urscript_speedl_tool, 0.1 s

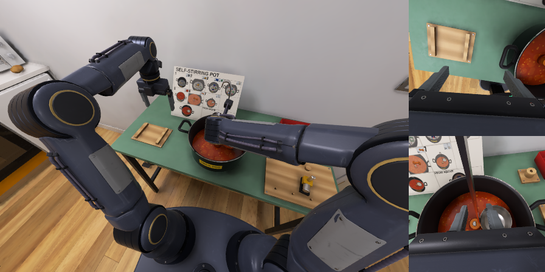R 86 437 421, 23 67 71, 95 2 -32, 36. L -199 380 495, 0 100 0, 97 0 -23, 110. Base. Camera 610, 0 77 64, 100 0 0

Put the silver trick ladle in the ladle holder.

speedl(in_tool([-0.003, 0.006, -0.001, 0.03, 0.03, -0.02]), a=5) # right
rq_move(255) # right
speedl(in_tool([0.000, 0.000, 0.000, 0.00, 0.00, 0.00]), a=5) # left
rq_move(0) # left
set_base([0.000, 0.000, 0.00])
